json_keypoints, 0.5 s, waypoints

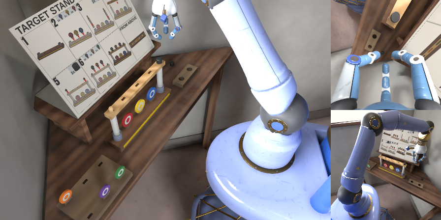R 407 -384 1031, -1 1 -100, 91 -42 -1, 32, tips 0 -24 146, 21 12 146, -21 12 147. Base. Camera 286 490 1620, 9 -65 -75, -99 -13 -1
{"arm": {"points": [408.0, -385.1, 1150.9, 383.7, -373.2, 1031.1, 430.6, -394.8, 1030.6], "thumb": [0.0, -23.5, 146.2], "index": [20.8, 12.1, 146.0], "middle": [-20.8, 11.7, 146.5]}, "base": [0.0, 0.0, 0.000]}

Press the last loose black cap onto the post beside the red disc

{"arm": {"points": [395.2, -470.2, 1082.6, 370.6, -458.9, 962.8, 418.1, -480.8, 962.4], "thumb": [0.0, -23.4, 146.1], "index": [21.4, 12.5, 146.0], "middle": [-20.5, 12.1, 146.5]}, "base": [0.3, 0.0, 0.000]}
